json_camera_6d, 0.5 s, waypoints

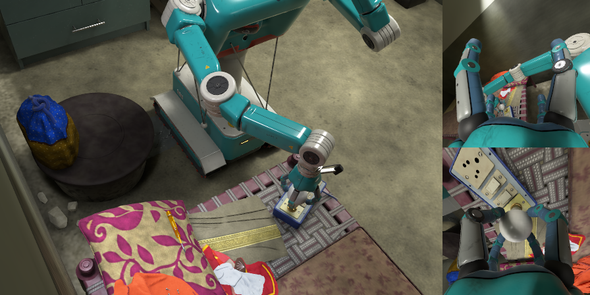R 211 131 1209, -8 60 79, -55 63 -54, 54, tips 0 -34 122, 33 0 123, 0 33 124, -34 0 123. L 178 -454 1169, -76 52 -40, -63 -75 22, 126, tips 0 73 123, 73 0 123, 0 -73 123, -73 0 123. Camera 1123, 9 -62 -78
{"right": {"position": [0.211, 0.131, 1.209], "rotation": [0.829, 0.481, -0.286, -0.554, 0.634, -0.539], "gripper": 0.054, "thumb": [0.000, -0.034, 0.122], "index": [0.033, 0.000, 0.123], "middle": [0.000, 0.033, 0.124], "ring": [-0.034, 0.000, 0.123]}, "left": {"position": [0.178, -0.454, 1.169], "rotation": [0.186, -0.417, -0.890, -0.628, -0.747, 0.219], "gripper": 0.126, "thumb": [0.000, 0.073, 0.123], "index": [0.073, 0.000, 0.123], "middle": [0.000, -0.073, 0.123], "ring": [-0.073, 0.000, 0.123]}}

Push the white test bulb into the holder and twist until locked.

{"right": {"position": [0.212, 0.112, 1.187], "rotation": [0.827, 0.479, -0.295, -0.558, 0.629, -0.541], "gripper": 0.106, "thumb": [0.000, -0.063, 0.123], "index": [0.062, 0.000, 0.123], "middle": [0.000, 0.062, 0.124], "ring": [-0.062, 0.000, 0.124]}, "left": {"position": [0.178, -0.453, 1.169], "rotation": [0.185, -0.417, -0.890, -0.628, -0.747, 0.219], "gripper": 0.126, "thumb": [0.000, 0.073, 0.123], "index": [0.073, 0.000, 0.123], "middle": [0.000, -0.073, 0.123], "ring": [-0.073, 0.000, 0.123]}}
